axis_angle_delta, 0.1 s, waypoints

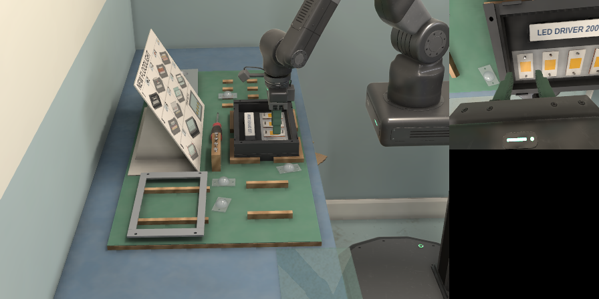R 454 126 93, 1 0 -100, 1 -100 0, 40. Base. Camera 556 1758 932, 2 -87 -49, -100 -1 -3

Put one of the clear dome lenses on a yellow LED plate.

position: -0.6 2.3 0.0; rotation: 0.21 0.73 -0.65 1.2; gripper: 4.5
base: 0.0 -0.1 0.0
